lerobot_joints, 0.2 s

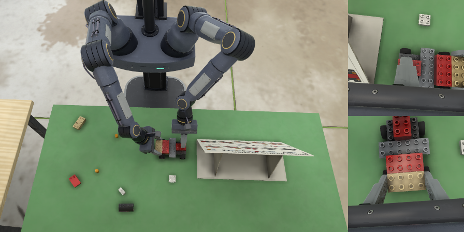R joints -17 74 -8 73 34 35 76, 545 68 52, -1 51 -86, 100 1 0, 63. L joints 16 55 17 112 43 -35 117, 544 180 83, 58 0 -81, 1 -100 0, 0. Torso joints 573. Base. Camera 949 111 1214, -44 2 -90, -2 100 3
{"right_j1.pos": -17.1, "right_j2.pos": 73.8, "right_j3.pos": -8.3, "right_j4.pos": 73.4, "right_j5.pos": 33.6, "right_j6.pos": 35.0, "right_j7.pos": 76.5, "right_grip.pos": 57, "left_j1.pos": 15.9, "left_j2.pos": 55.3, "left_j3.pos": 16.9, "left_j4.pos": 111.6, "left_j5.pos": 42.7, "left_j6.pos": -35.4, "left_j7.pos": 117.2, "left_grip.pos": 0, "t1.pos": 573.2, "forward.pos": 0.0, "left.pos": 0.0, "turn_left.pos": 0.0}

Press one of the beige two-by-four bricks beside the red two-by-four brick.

{"right_j1.pos": -17.1, "right_j2.pos": 73.8, "right_j3.pos": -8.3, "right_j4.pos": 73.4, "right_j5.pos": 33.7, "right_j6.pos": 35.0, "right_j7.pos": 76.6, "right_grip.pos": 68, "left_j1.pos": 15.9, "left_j2.pos": 55.3, "left_j3.pos": 16.9, "left_j4.pos": 111.7, "left_j5.pos": 42.7, "left_j6.pos": -35.4, "left_j7.pos": 117.2, "left_grip.pos": 0, "t1.pos": 573.1, "forward.pos": 0.0, "left.pos": 0.1, "turn_left.pos": 0.0}
